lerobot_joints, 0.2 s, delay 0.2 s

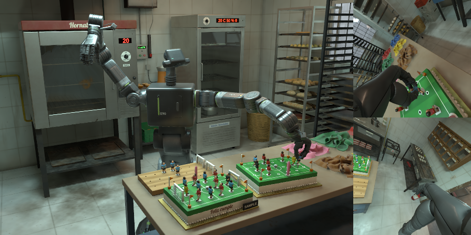R joints 1 142 38 72 -50 90 -165, 376 -333 591, 0 0 -100, 100 0 0, 96, tips 15 -12 123, 21 106 124, 4 106 125, -13 107 122, -28 104 102. L joints 104 53 -119 35 74 -98 90, 441 682 145, -18 -9 -98, 42 -91 1, 7, tips 16 -34 124, 23 -56 126, 6 -56 125, -10 -43 56, -22 -42 51. Torso joints 292. Base. Camera 1995 283 756, -96 -12 -26, -12 99 -1
{"right_j1.pos": 0.9, "right_j2.pos": 142.1, "right_j3.pos": 37.7, "right_j4.pos": 71.7, "right_j5.pos": -49.6, "right_j6.pos": 90.5, "right_j7.pos": -164.6, "right_grip.pos": 100, "right_thumb_x.pos": 14.9, "right_thumb_y.pos": -12.0, "right_thumb_z.pos": 123.1, "right_index_x.pos": 21.1, "right_index_y.pos": 105.6, "right_index_z.pos": 124.2, "right_middle_x.pos": 3.9, "right_middle_y.pos": 106.3, "right_middle_z.pos": 125.3, "right_ring_x.pos": -12.5, "right_ring_y.pos": 106.7, "right_ring_z.pos": 121.6, "right_little_x.pos": -28.2, "right_little_y.pos": 104.4, "right_little_z.pos": 102.2, "left_j1.pos": 103.6, "left_j2.pos": 52.8, "left_j3.pos": -118.8, "left_j4.pos": 34.8, "left_j5.pos": 74.1, "left_j6.pos": -97.6, "left_j7.pos": 89.5, "left_grip.pos": 7, "left_thumb_x.pos": 15.8, "left_thumb_y.pos": -34.4, "left_thumb_z.pos": 123.8, "left_index_x.pos": 23.2, "left_index_y.pos": -56.0, "left_index_z.pos": 125.7, "left_middle_x.pos": 5.7, "left_middle_y.pos": -56.2, "left_middle_z.pos": 125.3, "left_ring_x.pos": -10.5, "left_ring_y.pos": -42.6, "left_ring_z.pos": 56.1, "left_little_x.pos": -21.9, "left_little_y.pos": -41.5, "left_little_z.pos": 50.9, "t1.pos": 291.6, "forward.pos": 0.0, "left.pos": 0.0, "turn_left.pos": 0.0}

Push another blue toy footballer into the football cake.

{"right_j1.pos": 0.9, "right_j2.pos": 142.1, "right_j3.pos": 37.7, "right_j4.pos": 71.7, "right_j5.pos": -49.7, "right_j6.pos": 90.5, "right_j7.pos": -164.6, "right_grip.pos": 100, "right_thumb_x.pos": 14.9, "right_thumb_y.pos": -12.0, "right_thumb_z.pos": 123.1, "right_index_x.pos": 21.1, "right_index_y.pos": 105.6, "right_index_z.pos": 124.3, "right_middle_x.pos": 3.9, "right_middle_y.pos": 106.3, "right_middle_z.pos": 125.3, "right_ring_x.pos": -12.6, "right_ring_y.pos": 106.7, "right_ring_z.pos": 121.6, "right_little_x.pos": -28.2, "right_little_y.pos": 104.3, "right_little_z.pos": 102.2, "left_j1.pos": 103.8, "left_j2.pos": 53.0, "left_j3.pos": -118.7, "left_j4.pos": 35.6, "left_j5.pos": 74.0, "left_j6.pos": -97.9, "left_j7.pos": 90.1, "left_grip.pos": 0, "left_thumb_x.pos": 17.8, "left_thumb_y.pos": -51.4, "left_thumb_z.pos": 117.8, "left_index_x.pos": 22.0, "left_index_y.pos": -45.9, "left_index_z.pos": 121.8, "left_middle_x.pos": 5.4, "left_middle_y.pos": -48.9, "left_middle_z.pos": 122.0, "left_ring_x.pos": -10.7, "left_ring_y.pos": -42.9, "left_ring_z.pos": 56.0, "left_little_x.pos": -21.5, "left_little_y.pos": -41.5, "left_little_z.pos": 50.8, "t1.pos": 291.5, "forward.pos": 0.0, "left.pos": 0.0, "turn_left.pos": 0.0}
